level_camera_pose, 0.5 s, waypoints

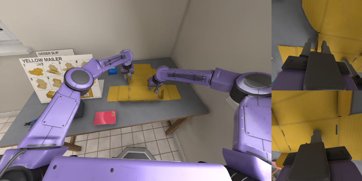R 111 548 459, -24 94 24, 97 23 7, 0. L -59 525 546, 1 100 7, 100 -1 3, 37. Base. Camera 566, 0 78 62, 100 0 0
R528637365476594524597523507000 L485631387501600507600499503037 B500500500

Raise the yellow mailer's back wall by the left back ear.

R528641365477595523597521508000 L485632387500600507600500503020
